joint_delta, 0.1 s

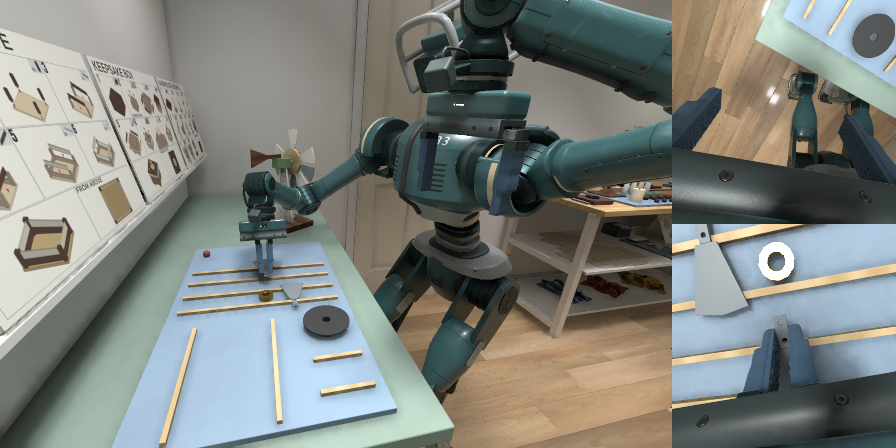R joints 45 28 -41 100 61 -99 151, 476 -114 835, 6 29 -95, 98 -22 -1, 10. L joints 141 67 -107 115 -58 109 -129, 332 301 1115, 0 -1 -100, 0 -100 1, 110. Torso joints 334. Base. Camera 665 569 1209, -46 -82 -34, -88 48 4

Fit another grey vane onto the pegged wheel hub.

R471497542568589505453490
